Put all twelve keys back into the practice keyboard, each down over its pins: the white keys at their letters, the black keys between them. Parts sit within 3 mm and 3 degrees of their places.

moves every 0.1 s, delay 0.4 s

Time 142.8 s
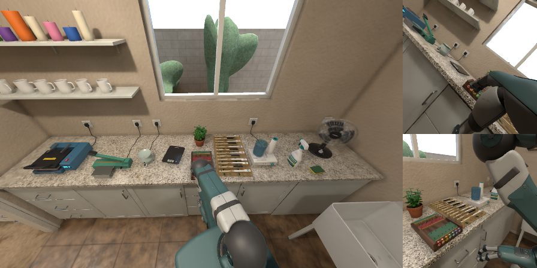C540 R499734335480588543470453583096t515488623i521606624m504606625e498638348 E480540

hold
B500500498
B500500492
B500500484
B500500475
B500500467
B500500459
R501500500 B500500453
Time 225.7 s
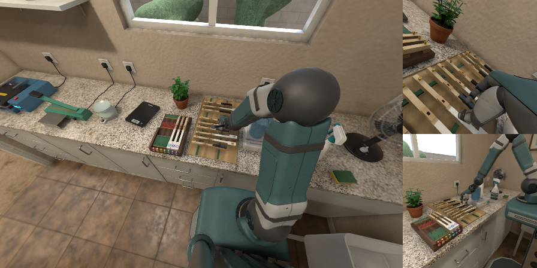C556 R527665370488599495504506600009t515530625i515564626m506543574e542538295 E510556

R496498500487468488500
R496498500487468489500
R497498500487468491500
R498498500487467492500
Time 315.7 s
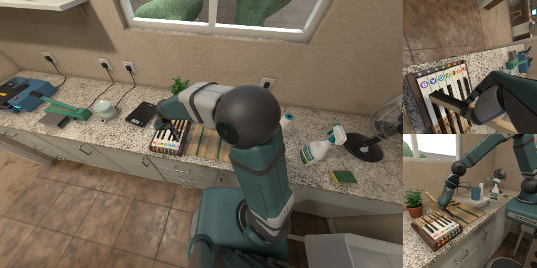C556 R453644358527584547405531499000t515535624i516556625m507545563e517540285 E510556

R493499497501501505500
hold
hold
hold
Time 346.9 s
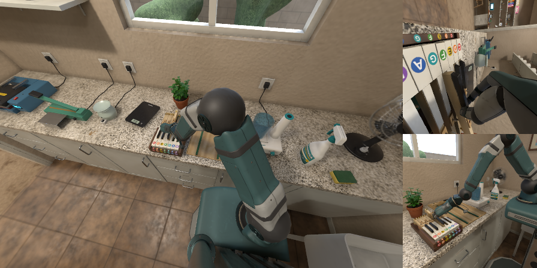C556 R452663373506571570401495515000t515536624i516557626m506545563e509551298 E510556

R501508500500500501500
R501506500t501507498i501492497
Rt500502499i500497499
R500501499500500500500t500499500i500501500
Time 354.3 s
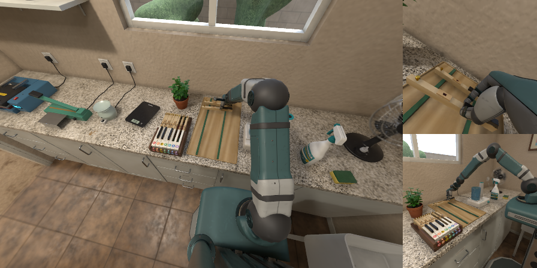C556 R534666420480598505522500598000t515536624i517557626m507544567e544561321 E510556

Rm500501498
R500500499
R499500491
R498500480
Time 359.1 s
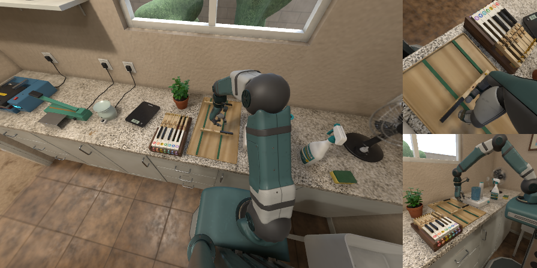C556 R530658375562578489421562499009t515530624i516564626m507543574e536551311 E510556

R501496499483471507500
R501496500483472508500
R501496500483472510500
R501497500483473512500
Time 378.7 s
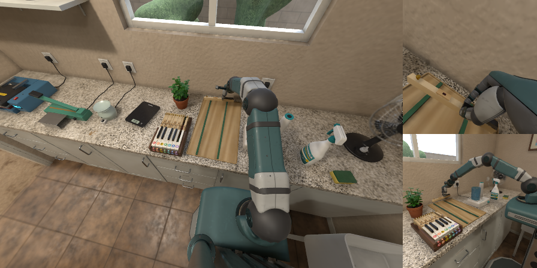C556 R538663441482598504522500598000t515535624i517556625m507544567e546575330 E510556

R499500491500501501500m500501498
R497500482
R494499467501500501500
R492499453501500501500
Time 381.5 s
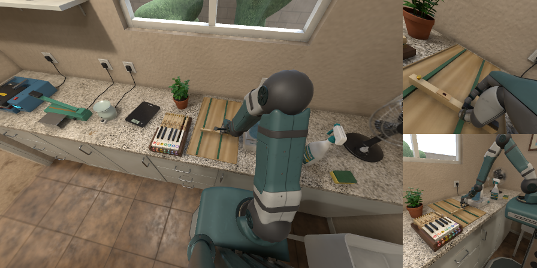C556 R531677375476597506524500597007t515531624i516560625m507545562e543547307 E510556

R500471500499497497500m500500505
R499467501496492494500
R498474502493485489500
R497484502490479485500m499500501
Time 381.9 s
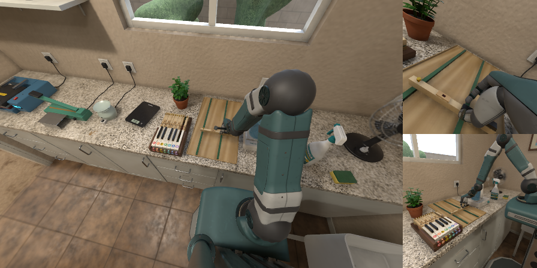C556 R531675375476597506524500597008t515530624i515564625m507544570e543546306 E510556

R496492502488474483500
R496495502487472484500
R496497502487470485500
R496498502487469486500
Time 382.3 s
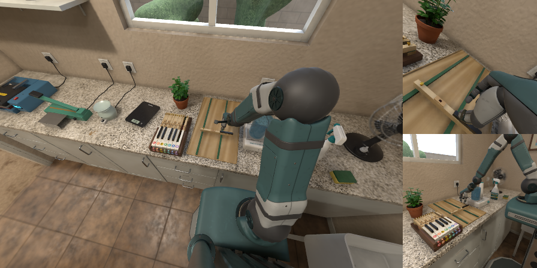C556 R531663375487599497510504599009t515530624i515564625m507544573e543540297 E510556

R496498501487468487500
R496498500487468489500
R497498500487468490500
R497498500487468491500
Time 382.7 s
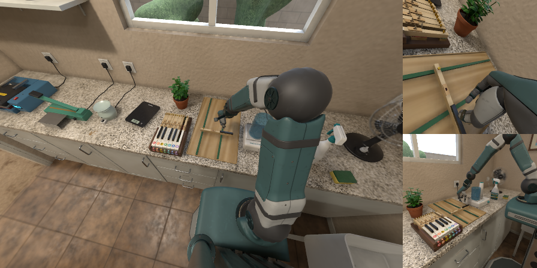C556 R531661375515597479473524593009t515530624i515564625m506544574e542540298 E510556

R497498500487467493500
R498497499487467494500
R498498499486467496500
R499498499486467497500
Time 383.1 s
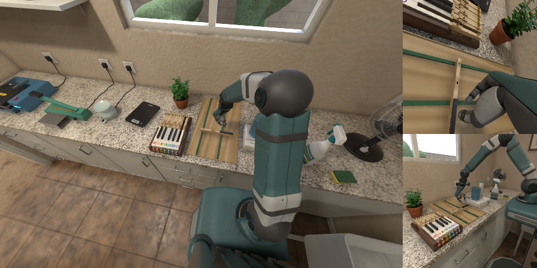C556 R531660375541588475441546566009t515530624i515564625m506544574e540544303 E510556

R499498499486467498500
R499497499485468500500
R500497499485469501500
R500497499485469503500
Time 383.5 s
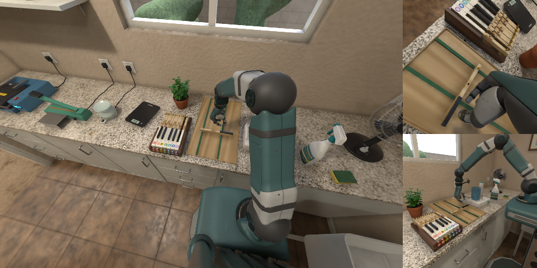C556 R530659375558580483424560523009t515530624i515564625m506544574e537549309 E510556

R500496499485469504500
R500496499484470506500
R501497499483470507500
R501497500483471509500
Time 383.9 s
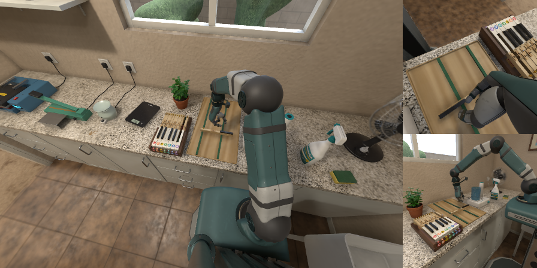C556 R531658375563578494424559475009t515530624i515564625m506544574e535554314 E510556

R501496500483473510500
R501496500483474511500
R501498500483475513500
R500501501484477513500
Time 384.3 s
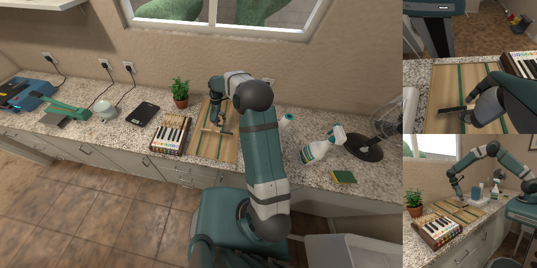C556 R531656375556583502440542432009t515530624i515564625m506544574e533560319 E510556

R500511501487482511500
R500521500491488508500
R500525500495493505500
R499522500
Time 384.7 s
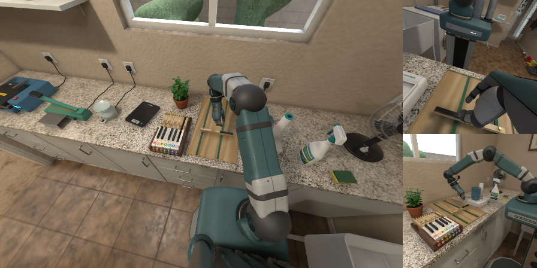C556 R531655375540592499466514407009t515530624i515564625m506544574e533567324 E510556

R499513500
hold
hold
R501500499
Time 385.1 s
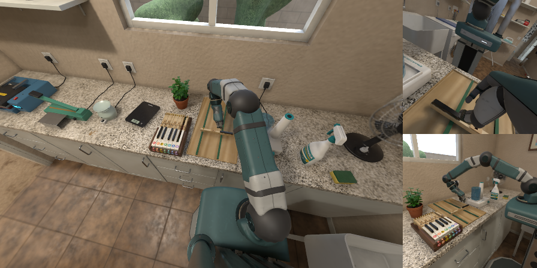C556 R530664375531595494480500402009t515530624i515564625m506544574e532575328 E510556

hold
hold
R500504500
R500509499499501499500
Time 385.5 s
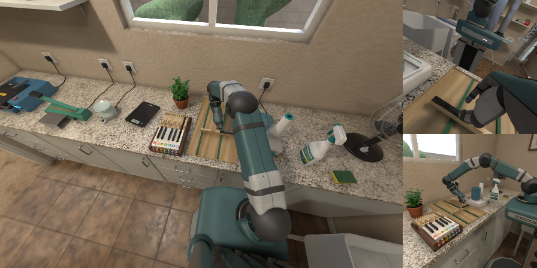C556 R530666375531595494480500402009t515530624i515564625m506544574e532577329 E510556

R500515499
R499519499500501499500
R499519499500501499500
R500517499
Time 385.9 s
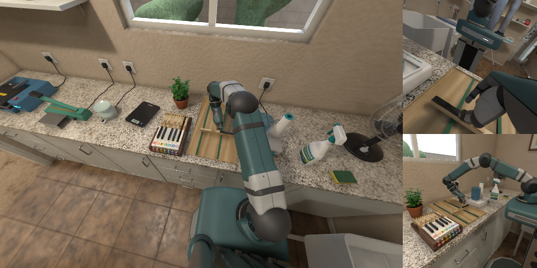C556 R530667375531595494480500402009t515530624i515564625m506544574e532577329 E510556

R500512500
R501507500
hold
R500501500
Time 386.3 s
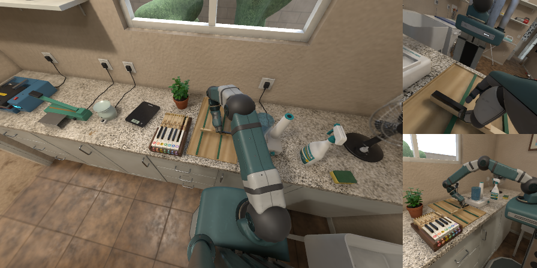C556 R530674375533594493478500402009t515530624i515564625m506544574e531581331 E510556

Rt500504500i500495500
R500500500
Ri500495500
Rt500503500i501495500
Rt500503500i501495500
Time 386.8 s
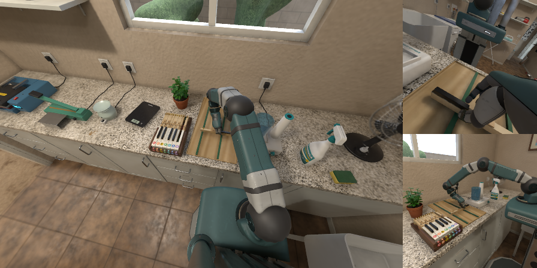C556 R530677375533594493478500402009t515530624i515564625m506544574e531584332 E510556

Rt500498500
Rt500502499i500496498
Rt501507498i501493497m501500498
R500499500t501512497i501492497m501500497
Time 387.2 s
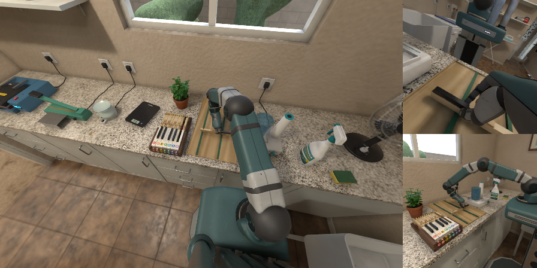C556 R530677375533594493478500402002t515533624i516558626m506544574e531584332 E510556

R500491500t501511497
R500480500i502491497m500500497
R500464500m500500497
R500454499m500500497
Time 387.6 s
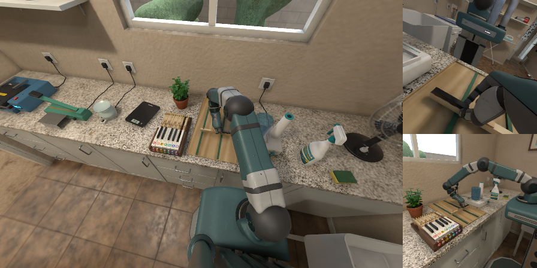C556 R530677375533594493478500402002t515533624i516555625m506544574e531584332 E510556

R500458500m500500497
R500471500
R500486500m500500497
hold
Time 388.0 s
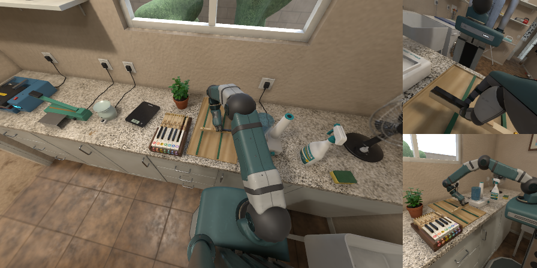C556 R530669375533594493478500402000t515535624i517556625m507544570e531579330 E510556

Rm500500497
hold
hold
Rm500501499
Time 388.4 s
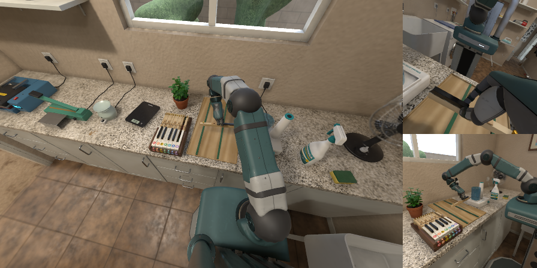C556 R530656375533594493478500402000t515535624i517556625m507544566e532572327 E510556

R497499500502501499500
R492498499506503497500
R483497497513505495500
R472495495521509494500
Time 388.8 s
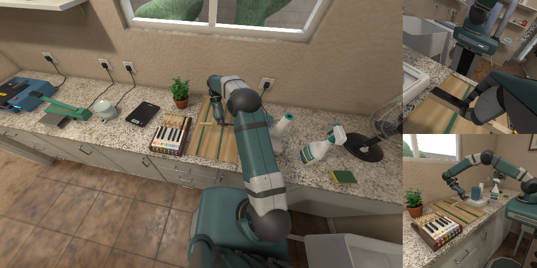C556 R530656375533594493478500402000t515535624i517556625m507544564e532572327 E510556

R465493494527512494500
R461492493529515497500
R461492492529517500500
R462492490528518504500
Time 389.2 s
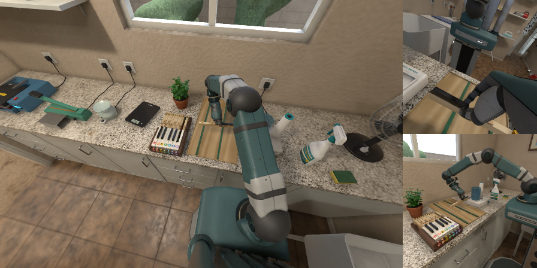C556 R527656374536593500475509404001t515535624i517556625m507545563e530568324 E510556

R463492489527519507500t503509497
R463492489526519510500
R462493488524519514500
R462493486522519517500
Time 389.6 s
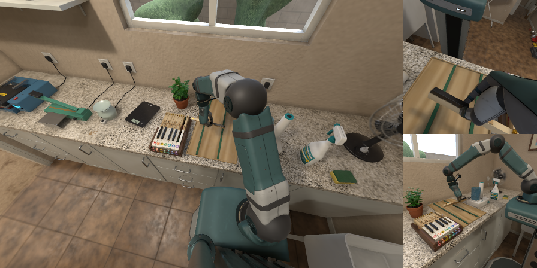C556 R511653373544586527458546422001t515535624i517556625m507545563e525553310 E510556

R461492483521520520500
R461492482519519523500
R461492480516518526500
R461492479514516528500
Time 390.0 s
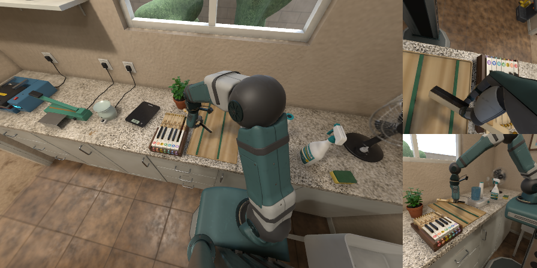C556 R495649369543578545433561457000t516535624i517556625m507545563e525542295 E510556

R463492478512514530500
R466493478509512531500
R472494481506510527500
R480496486504506520500
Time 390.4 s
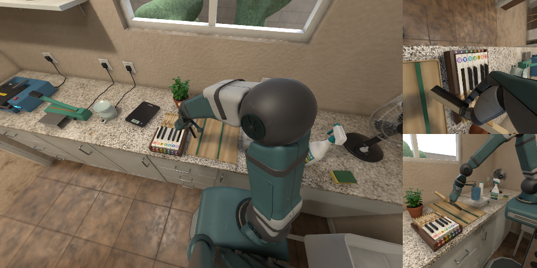C556 R479646362532577555410543494000t517535624i517556625m507545563e527535283 E510556

R488497492502503512500
hold
hold
hold
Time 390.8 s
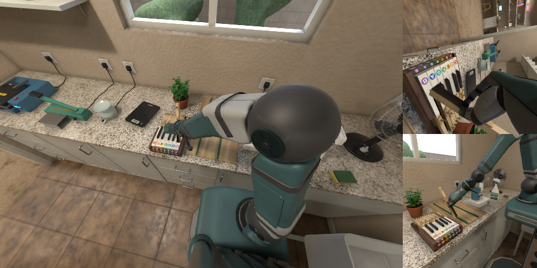C556 R465643354511578562401503515001t517535624i517556625m507545563e527533276 E510556

R499503498503497499500
R500507497505495498500
R500514499508494497500
R501520503509494496500
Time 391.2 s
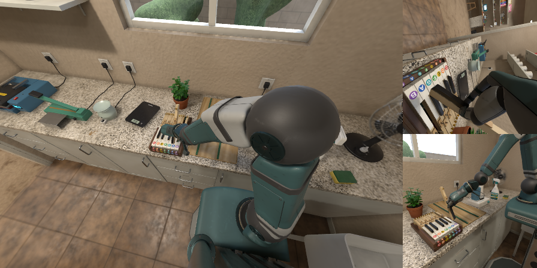C556 R462642352505578563402492517001t517535624i517556625m507545563e527533276 E510556

R502522511509496497500
R503521519509498498500t500509498
R504519524509500498500
R505521525508500498500
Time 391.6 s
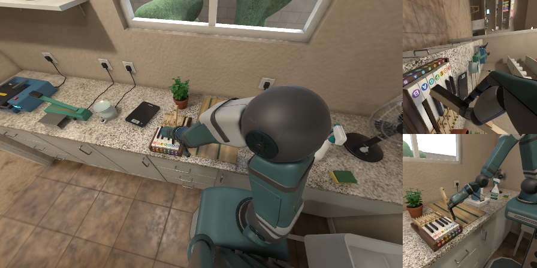C556 R462645352503573568401493512001t517535624i517556625m507545563e524534278 E510556

R504522524508500499500
R503522520507500499500
R503518514506500499500
R502512509
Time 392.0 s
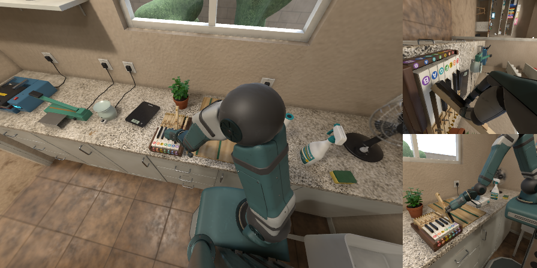C556 R463653359503564577400496507001t516535624i517556625m507545563e518540287 E510556

R501504504
R501498502
R502495504499501500500
R503494506499502501500
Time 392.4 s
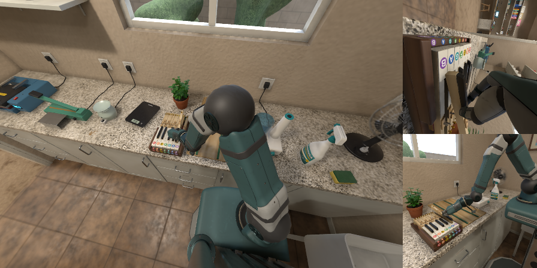C556 R464662367504556583400497507001t516535624i517556625m507545563e512548297 E510556

R503495506498502501500
R502497506498502500500
hold
hold
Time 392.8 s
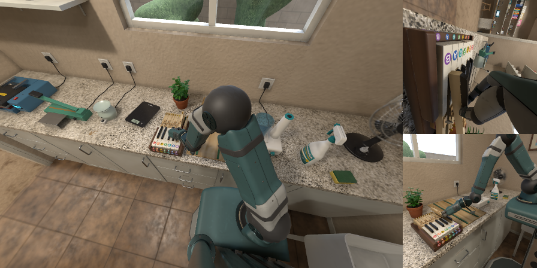C556 R465662369505555583400497508001t516535624i517556625m507545563e512549298 E510556

hold
R501502499498502503500
R502503498497504506500
R502503499498503505500
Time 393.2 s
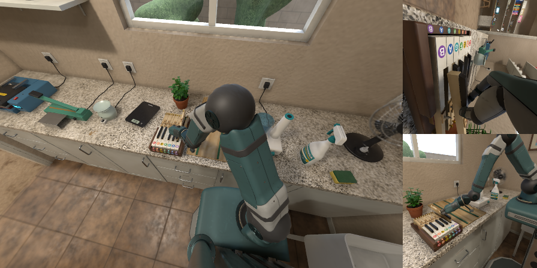C556 R465661371507557582401497510001t516535624i517556625m507545563e513548298 E510556

R501502499
R500503500
R500505500t502509497
R500505500
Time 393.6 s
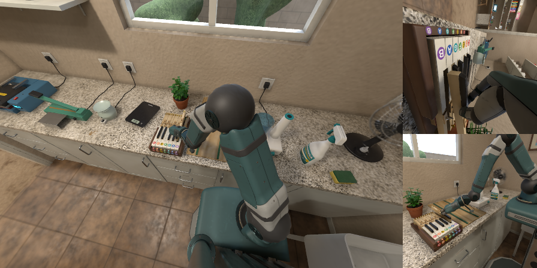C556 R466662371506560580401493513001t516535624i517556625m507545563e513549298 E510556

R500502500499500500500
R499501501497501501500
R499502501496502501500
R500502501
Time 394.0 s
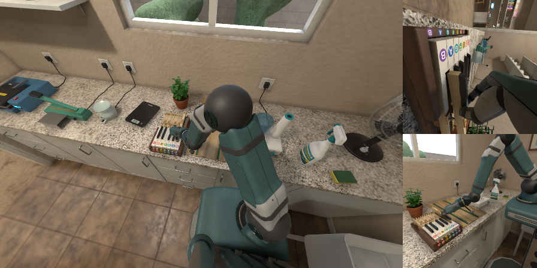C556 R466663371506560580401491514001t516535624i517556625m507545563e513550299 E510556

hold
R501497498505498499500
R502495497509496498500
R502496497507497498500
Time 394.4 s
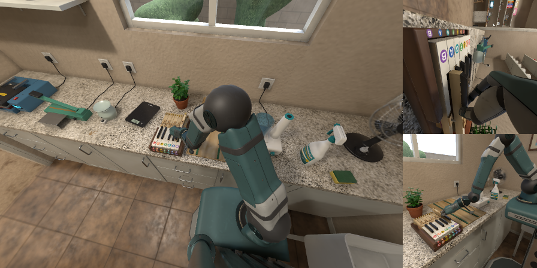C556 R465664371507563578402491516001t517535624i517556625m507545563e512550300 E510556

R501499499
R500502501498501501500
R499504502495502501500
R499503502
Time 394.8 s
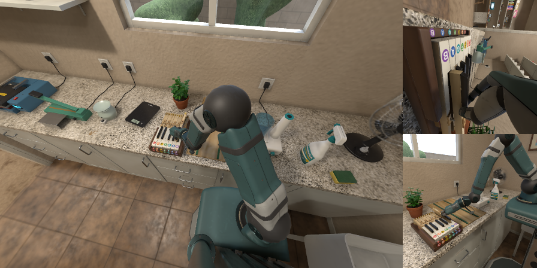C556 R466663370506558581401492513001t517535624i517556625m507545563e512550299 E510556

hold
hold
hold
R501499499
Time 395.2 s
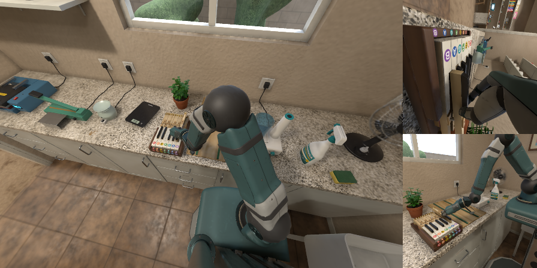C556 R466664370506559580401492513001t517535624i517556625m507545563e512550300 E510556

R500498499
R500496500
R500494500
R501494499
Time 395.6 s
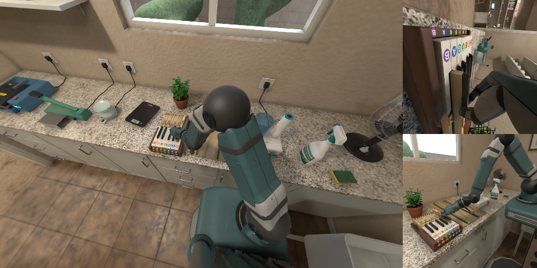C556 R466664371506560580401492514001t516535624i517556625m507545563e512550300 E510556

R501495499
hold
hold
hold
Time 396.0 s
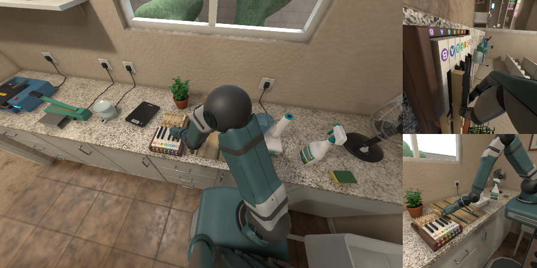C556 R466663371506560580401492514001t517535624i517556625m507545563e513550299 E510556

R500500501501499499500
R499500501503498498500
R499500501502498498500
R500501500
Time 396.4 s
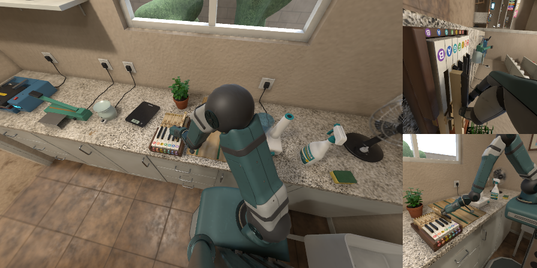C556 R466662370506560580401492514001t517535624i517556625m507545563e513549298 E510556

R501504500
R501507500500500500500
R500506500
hold
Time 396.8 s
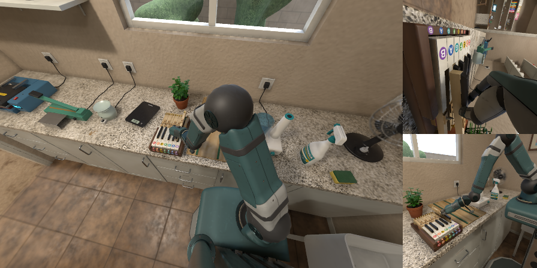C556 R465662371506558581401494512001t517535624i517556625m507545563e513549299 E510556

R500501500498501501500
R500501501497502502500
R500501501
hold
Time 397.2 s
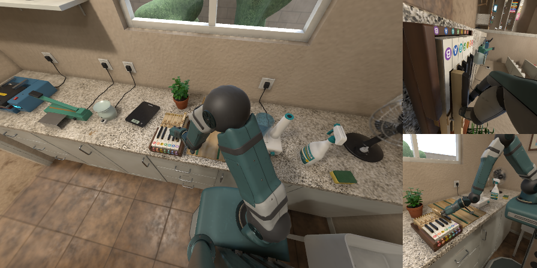C556 R466664371506558581401494512001t517535624i517556625m507545563e512550300 E510556

R501498498504498499500
R501496497508496497500
R501497498507497498500
R501499500503499499500
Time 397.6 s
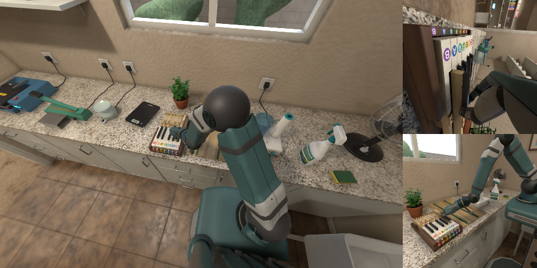C556 R466664371507560580401493514001t517535624i517556625m507545563e512551300 E510556

R500503501498501500500
R499504502495502501500
R500503501
R500501500498501500500
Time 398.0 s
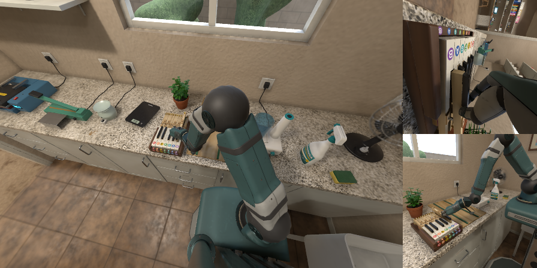C556 R466663370505554584401494510001t517535624i517556625m507545563e512551300 E510556

hold
hold
R500499500
R500497500
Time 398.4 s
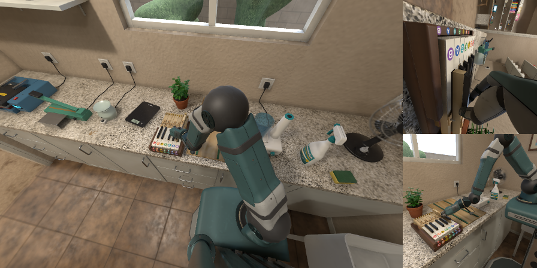C556 R466664371506557582401494512001t517535624i517556625m507545563e512551300 E510556

R500494500
R500493500
R500493500
R500495500
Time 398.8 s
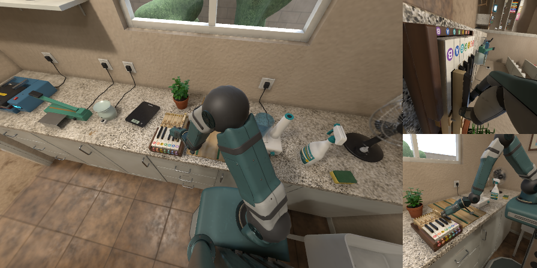C556 R466664371506558581401494512001t517535624i517556625m507545563e512551300 E510556

hold
hold
hold
R500500500500499498500
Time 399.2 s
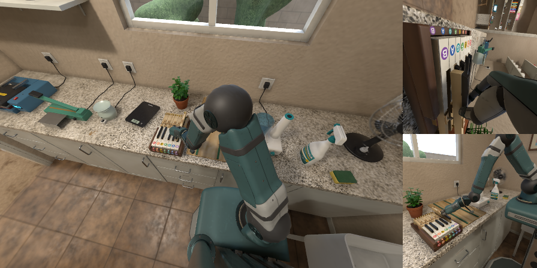C556 R466662371506558581401494512001t517535624i517556625m507545563e513549299 E510556

R500501499499499497500
R500501499499499497500
R500501500
R500503500t500509497
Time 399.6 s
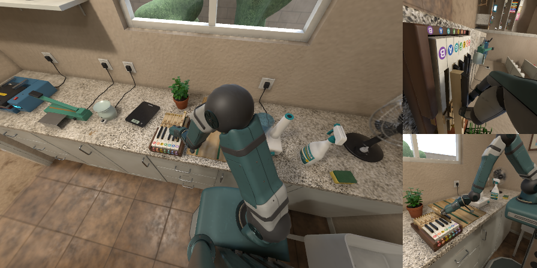C556 R466661371506558581401494512001t517535624i517556625m507545563e513549298 E510556

R500507500
R500506500
hold
R500501501498501501500
